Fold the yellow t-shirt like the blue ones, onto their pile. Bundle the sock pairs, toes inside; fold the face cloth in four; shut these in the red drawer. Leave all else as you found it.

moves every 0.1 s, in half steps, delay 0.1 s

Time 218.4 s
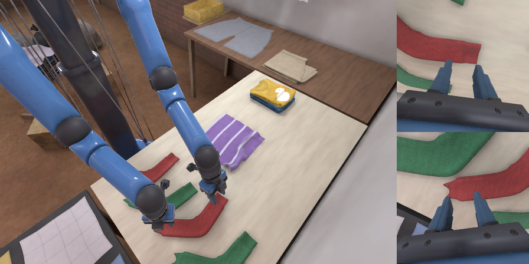C552 R466694298500600500600500501041e403621346 L515694321519597483567500574041e468614399

R498514500e498528500 L500514500e497530505
hold
hold
hold
hold
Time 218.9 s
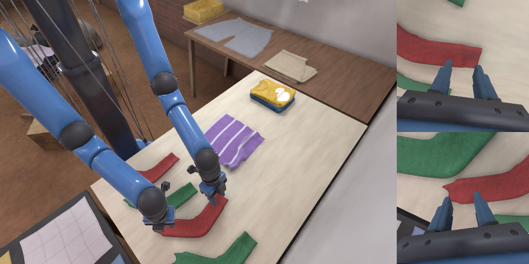C552 R466697298500600500600500501041e403627346 L515697321519597482567500574041e467621399

R502504500 L500504500
R502510502 L502508500
R500516502 L504514497500498500500
R498522500 L504520497
R500528500 L502524500
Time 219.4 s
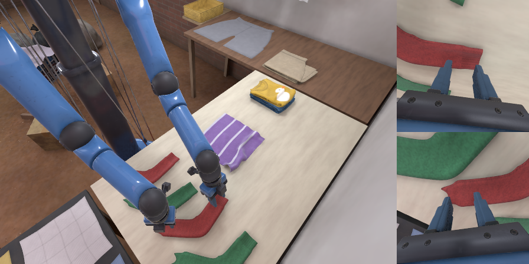C552 R466700299500600500600500501041e404627346 L516700320519597483567500574041e468619398

R500530500 L504526499
R500528500 L502526500
R500524500 L500522500
R500516502 L500516500
R500510502500500498497 L500508500
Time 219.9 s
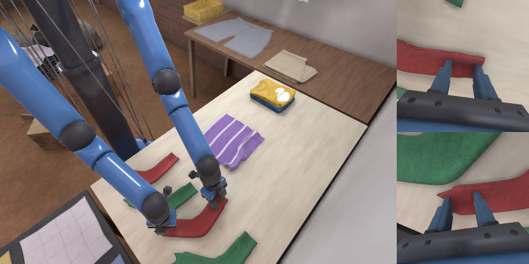C552 R466708298500600500600500501041e406625345 L516707320519597483567500575041e472612392

R500504500500500498496 L500502500500500498497
R498504500502500500509 L498502502500500500496
L498502500500500500490
L500502500500500500509
hold
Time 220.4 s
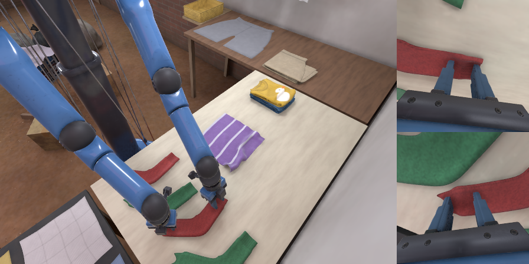C552 R466708298501600500600499501040e406624344 L516707320520596482567500574031e472611392

hold
hold
hold
R502504500500500500496 L500502498500500500496
R504504501500500500490 L497502496500500500490
R504504501 L497502494
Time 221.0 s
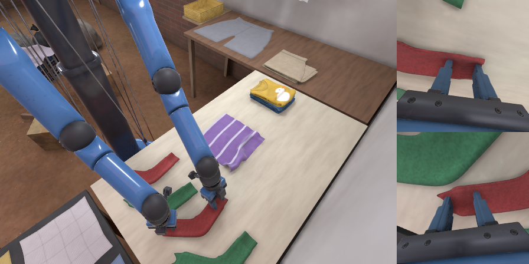C552 R466708298501600500600499501040e406624344 L516707320520596482567500574040e472611391

R506504499500500500490 L497502494500500500490
R506504499500500502495 L495502497500500500495
R504504501500500500492 L495502497500500500490
R504504501 L495500497500500500490
R504504501500500500496 L495500497500500500490
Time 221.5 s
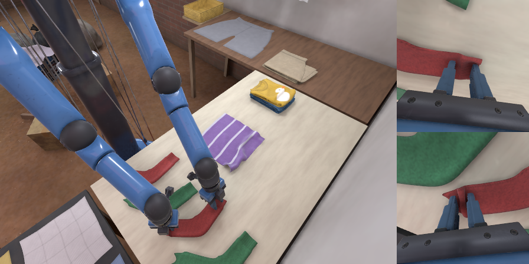C552 R468708298501600500600499501020e407623344 L515707319520596483567500575030e472609390

R504504501 L497502494500500500490e509470480
R504504501500500502495 L497500494500500500490e512458474
R506504499 L495500497500500502490
R504504499 L498500498500500502490
R502504502 L498500500500500500500
